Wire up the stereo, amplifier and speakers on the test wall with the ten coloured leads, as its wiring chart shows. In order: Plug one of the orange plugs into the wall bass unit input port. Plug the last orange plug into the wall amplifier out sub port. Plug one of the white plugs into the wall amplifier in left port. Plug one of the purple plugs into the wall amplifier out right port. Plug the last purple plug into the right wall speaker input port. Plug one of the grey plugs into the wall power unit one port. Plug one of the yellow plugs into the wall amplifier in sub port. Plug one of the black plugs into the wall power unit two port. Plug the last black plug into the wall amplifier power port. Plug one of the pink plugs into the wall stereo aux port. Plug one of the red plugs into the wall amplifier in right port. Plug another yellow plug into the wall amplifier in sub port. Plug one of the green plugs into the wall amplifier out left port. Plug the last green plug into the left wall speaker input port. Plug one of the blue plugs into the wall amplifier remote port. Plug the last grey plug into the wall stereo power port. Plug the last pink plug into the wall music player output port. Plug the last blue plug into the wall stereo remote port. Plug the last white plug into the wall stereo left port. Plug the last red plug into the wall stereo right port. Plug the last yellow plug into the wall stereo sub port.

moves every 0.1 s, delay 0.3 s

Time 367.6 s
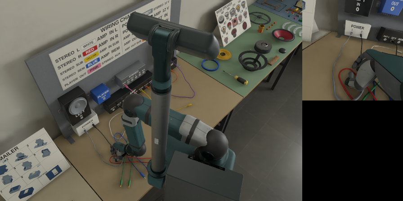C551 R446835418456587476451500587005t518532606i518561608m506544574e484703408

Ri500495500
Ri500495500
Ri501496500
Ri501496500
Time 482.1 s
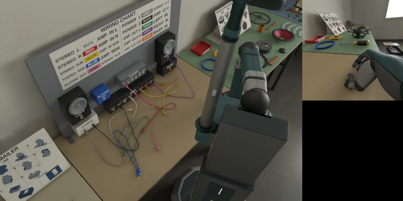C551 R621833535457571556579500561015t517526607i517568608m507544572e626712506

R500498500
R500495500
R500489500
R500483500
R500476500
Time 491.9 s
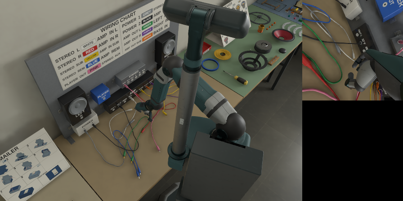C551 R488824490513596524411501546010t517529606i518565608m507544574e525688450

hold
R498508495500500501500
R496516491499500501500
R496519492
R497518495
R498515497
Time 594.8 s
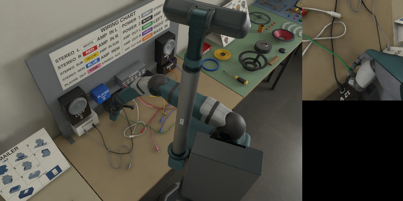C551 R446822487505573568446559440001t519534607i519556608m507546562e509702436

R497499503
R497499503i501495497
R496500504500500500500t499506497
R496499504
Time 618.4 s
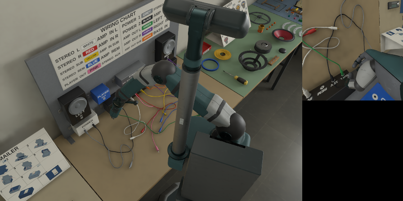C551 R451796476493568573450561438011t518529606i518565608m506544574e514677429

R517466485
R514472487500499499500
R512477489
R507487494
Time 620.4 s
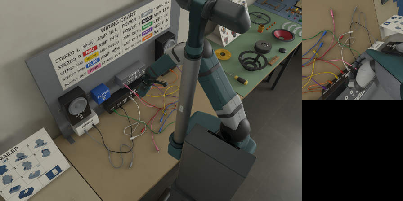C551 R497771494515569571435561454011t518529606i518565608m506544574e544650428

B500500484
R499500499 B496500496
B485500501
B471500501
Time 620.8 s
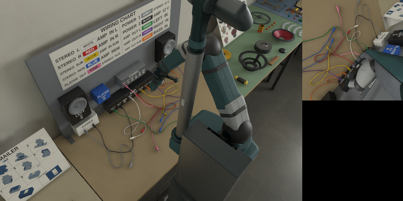C551 R512771503523569569430561463011t518529606i518565608m506544574e552650432

R498499498 B458500500
B449500500
B443500500
B442500500
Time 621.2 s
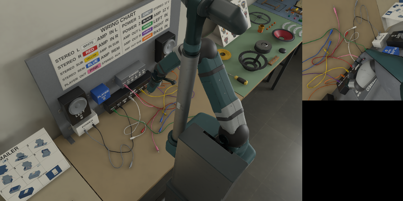C551 R506771497523569569430561463011t518529606i518565608m506544574e547650428

B445500499
B452500499
B462500499
B475500500
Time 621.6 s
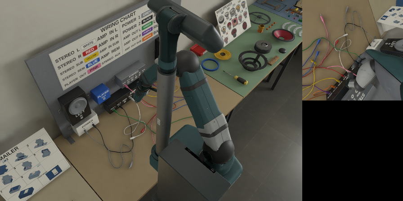C551 R488771479524569569430561463011t518529606i518565608m506544574e530650411

hold
hold
hold
hold
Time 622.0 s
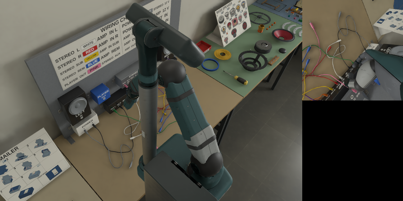C551 R478771469524569569430561463011t518529606i518565608m506544574e518650399

hold
hold
hold
hold
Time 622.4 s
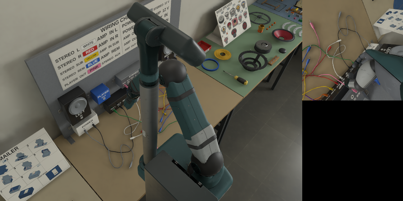C551 R478771470524569569430561463011t518529606i518565608m506544574e518650399

hold
R509503502500505502500
R519507505500510503500
R526511507500513504500
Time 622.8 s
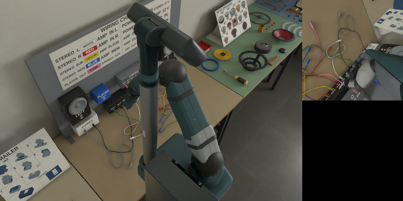C551 R478771470524569569430561463011t518529606i518565608m506544574e518650399

R531513508500516505500
R536514509500520507500
R541516510500523508500
R546518512500524508500
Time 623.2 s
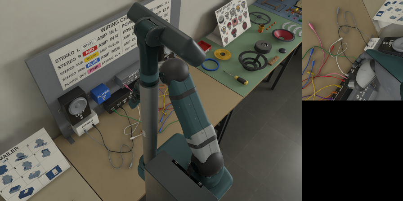C551 R487774472531570564422557475011t518529606i518565608m506544574e520650401

R548518513501525508500
R548518513501525509500
R548518512502525509500
R548518512502525509500
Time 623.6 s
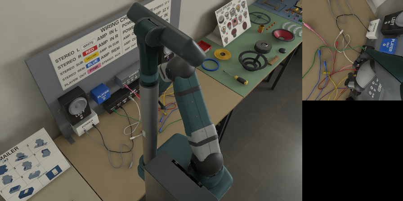C551 R506782476542575551412547504011t518529606i518565608m506544574e526652407

R549518513502525509500
R550518513502525509500
R549518512503525509500
R550518512504525509500
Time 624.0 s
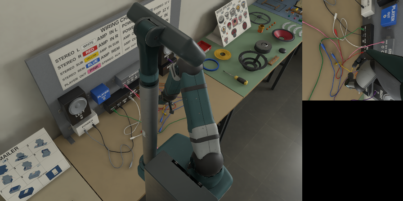C551 R526790481548580535415534540011t518529606i518565608m506544574e535657415

R550518512504524509500
R550518512504524510500
R550518512505524510500
R547517511505522509500
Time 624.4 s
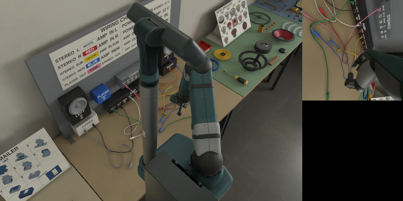C551 R547799486547586520432520570011t518529606i518565608m506544574e546664422

R544516510505520508500
R539518508504517506500
R533521507503513505500
R525523505502508503500
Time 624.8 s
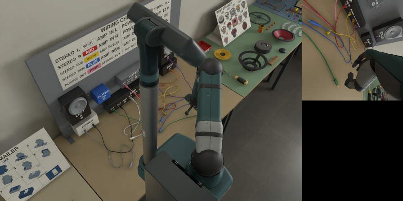C551 R568807490539592511459507591011t518529606i518565608m506544574e558672427

R517524503501504501500
R511521502501502500500
R509517502
R506512501501501500500
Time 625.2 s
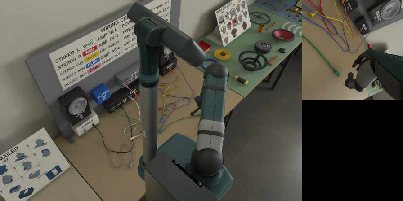C551 R580816493534594507475501597011t518529606i518565608m506544574e566682431

R504508500
R502505500500500500500
R501502500
hold
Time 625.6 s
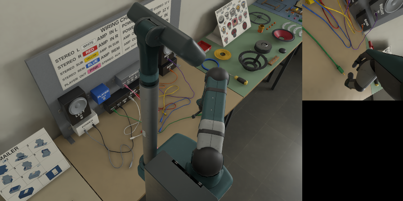C551 R583823493534594507478500597011t518529606i518565608m506544574e569689433

hold
R495508498
R491516497500500501500
R492519498500500501500
R495518499
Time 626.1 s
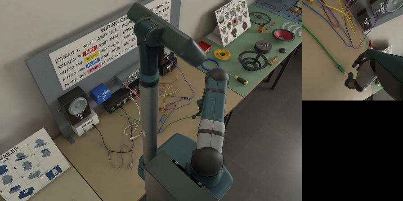C551 R584824494535594507478501597011t518529606i518565608m506544574e569690433

R497515499
R499511499
R499505500
hold
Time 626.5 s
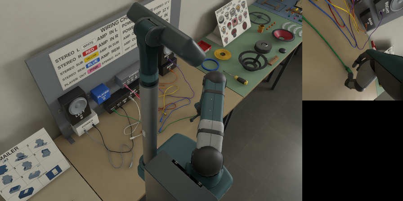C551 R581832493533594507477500597011t518529606i518565608m506544574e568697435

R500501499500500500500t500505500i500495500
hold
hold
Ri500496501
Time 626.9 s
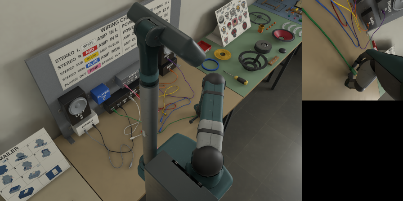C551 R580834493533594508477500597010t518529606i518565607m506544574e568700435

Rt500501500i500496501
Rt500502500i500496501
Rt500499500i500499500
Rt500500499i500499499m500500499
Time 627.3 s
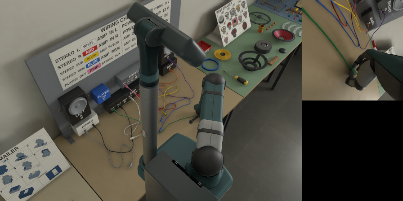C551 R580834493533594508477500597003t518534606i518560607m506544574e568700435

R501501500500499499500m500500497
R500501500501496496500t500502499i500498500
R500501500502493494500m500500497
R500501499502492492500
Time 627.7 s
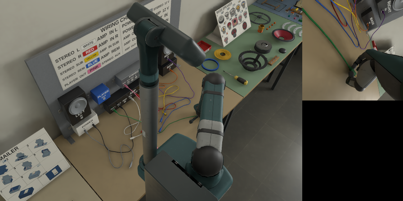C551 R580834493533594508477500597002t517533606i518558607m506544574e568700435

R500501499503492492500
R500501499503492492500m500500499
R500501500503492492500
R500501500503492492500
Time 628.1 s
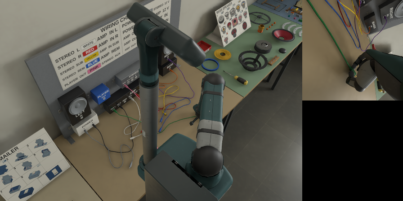C551 R580834493540591513469500595002t517534606i518557607m506544570e567700436

R500501500503493492500
R500501499504493492500
R500501499504494492500
R500501500504494492500
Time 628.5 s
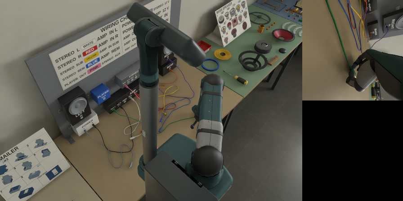C551 R581834493548585523458500591001t517534606i518557607m506544569e567702436

R501501500504494492500
R501501500505495493500
R500501500505496493500
R500501500503497496500
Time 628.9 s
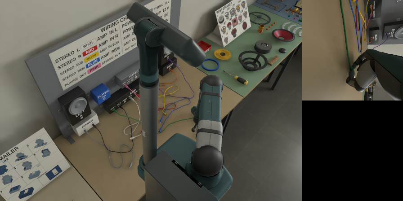C551 R581834493555577532449500586001t517534606i518557608m506544569e566704436

hold
hold
Rt501504499i501496498
Rt501508497i501493496m500500499
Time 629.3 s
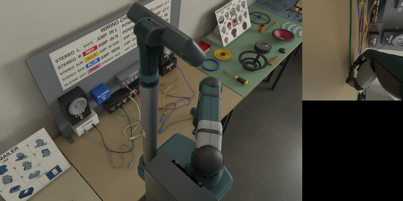C551 R581833494559570540444500583001t517534606i518557608m506544569e566707437

R500499500t502511495i502490494m500500497
R500496500
R501492500t501510495i502490495m500500497
R501489500t500506497i501494497m500500497
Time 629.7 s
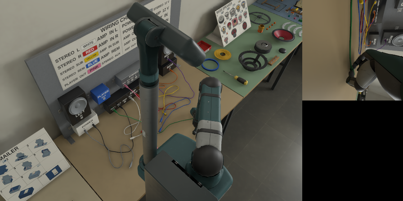C551 R581833494559570540444500583001t517534606i518557608m506544569e566707437

R500486500t500505498i501495498
R500485500m500501498
R501484500
R501484500m500501499
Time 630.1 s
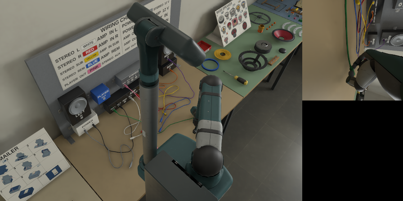C551 R581830494559570540444500583001t518535606i518557608m507544565e566704436

R500487500
R500491500
R501496500
R501498500
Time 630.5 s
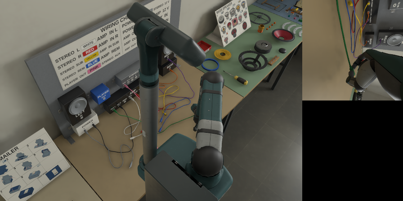C551 R581823494559570540444500583001t518535606i519557608m507545563e566697435

hold
hold
R490497496499497499500
R479494491497494498500
R470492487496492497500
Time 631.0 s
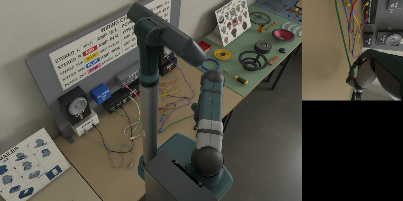C551 R581821494559570540444500583001t518535606i519557608m507545563e566695435

R463491485496490497500
R457489483496488496500i501494497
R452487481495486495500
R447487478495484495500
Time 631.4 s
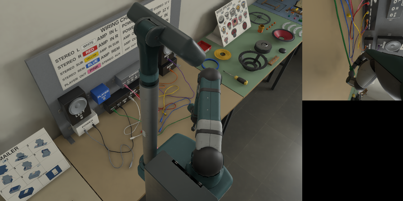C551 R573819490558569542438504578001t518535606i519557608m507545563e561691435

R445486477495483495500t501507496i501493496
R444486477495482495500t501508496i502492496
R444486477495482494500t501509495i502491495
R444486477495481494500t501510495i502490494
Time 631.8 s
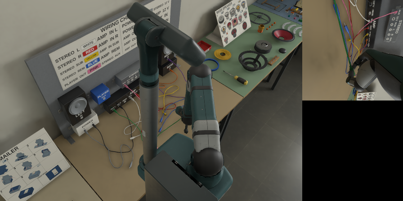C551 R552813482553569549424514563001t518534607i519557608m507545563e548683432

R444486477495481494500t501511494i501489493
R443486477496481494500
R443486477496481494500
R443485477497480494500
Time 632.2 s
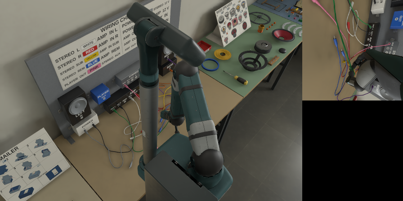C551 R528807473545568558411525539001t518535606i519557608m507545563e533674426

R443485476497480494500
R443486476497481494500
R443486476497481494500
R442485476498481494500
